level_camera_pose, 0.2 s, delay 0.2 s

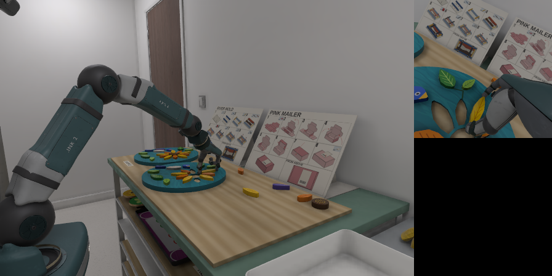R 0 316 1056, -16 96 24, 87 2 49, 42, tips 16 6 124, 15 83 125, 7 44 66. Base. Camera 362, 0 17 98, 100 3 0
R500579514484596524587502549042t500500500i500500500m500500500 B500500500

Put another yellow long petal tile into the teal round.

R500578514484596524587502549049t500495500i500505500
